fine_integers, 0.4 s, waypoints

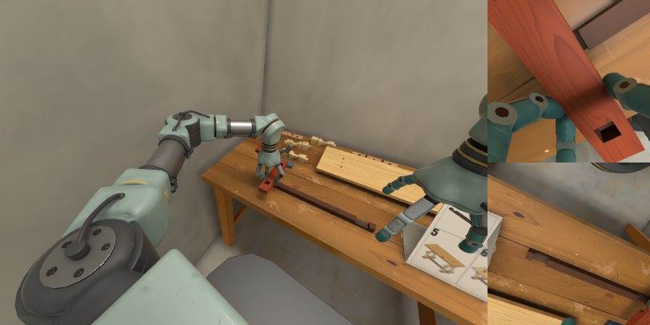R 439 -109 273, 0 0 -100, 0 100 0, 142, tips 0 -82 147, 71 41 147, -71 41 147. L 555 274 73, 3 -4 -100, 1 -100 4, 27, tips 0 40 146, 4 -9 142, -10 -9 142. Base. Head 37 40. Camera 94 52 577, 61 47 -65, 61 -79 0
43932,-10926,27268,-46,-31383,-7,14210,0,-8180,14669,7068,4080,14675,-7068,4079,14675,55534,27359,7295,30978,178,452,2650,0,4036,14640,381,-940,14185,-977,-896,14162,0,0,0,6529,6978

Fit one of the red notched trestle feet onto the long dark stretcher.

43924,-10890,27274,-42,-31395,-15,14210,0,-8180,14669,7067,4080,14675,-7068,4079,14675,55480,26930,5627,30928,167,500,1175,0,690,13346,362,1530,13359,-1166,900,13723,0,1,0,6518,6978
